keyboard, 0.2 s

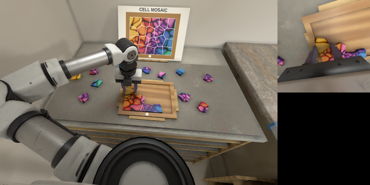R -43 482 380, 0 100 0, 100 0 -8, 45. Base. Head 5 53. Camera 547, 0 80 60, 100 0 0

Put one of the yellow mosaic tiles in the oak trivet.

> f1 x5
